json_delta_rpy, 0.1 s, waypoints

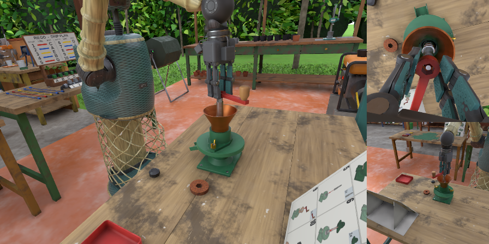R 862 -195 266, 3 -1 -100, 30 95 0, 34. Base. Camera 1207 -730 453, -63 66 -41, 74 66 -8

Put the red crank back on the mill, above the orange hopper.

{"arm": {"position": {"x": -1.3, "y": 1.5, "z": -6.0}, "rotation": {"roll": 0.0, "pitch": -0.1, "yaw": 0.0}, "grip": 0.00}}
